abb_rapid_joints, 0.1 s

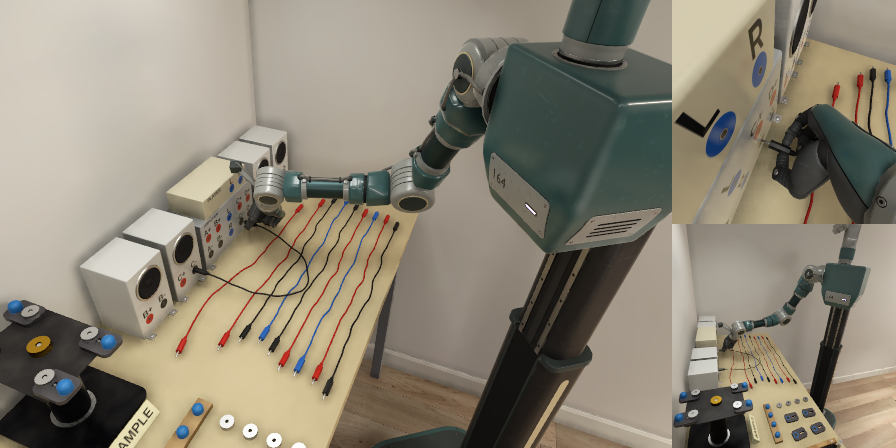R joints 0 27 15 78 -5 -75 122, 426 -544 27, 47 -7 -88, -56 -79 -24, 2, tips 18 34 106, 19 58 107, 7 45 63, -10 42 57, -22 42 51. Torso joints 875. Base. Camera 475 440 776, -22 -77 -60, -97 25 4
MoveAbsJ [0.5,27.1,15.3,78.2,-4.6,-75.0,122.5], vmax, fine, tool0;
g_MoveTo 1.9;
Set_thumb [17.8,34.4,105.7];
Set_index [18.8,57.6,107.4];
Set_middle [6.5,44.9,63.0];
Set_ring [-10.1,42.5,56.6];
Set_little [-21.9,41.6,51.1];
Set_torso [875.5];
Set_base [0.0,0.0,0.0];

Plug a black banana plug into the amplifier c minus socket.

MoveAbsJ [0.9,27.2,15.2,77.6,-4.6,-74.7,122.3], vmax, fine, tool0;
g_MoveTo 0.0;
Set_thumb [18.3,36.5,104.6];
Set_index [18.9,54.2,105.4];
Set_middle [6.5,44.7,63.6];
Set_ring [-10.6,42.1,56.2];
Set_little [-21.4,41.3,51.2];
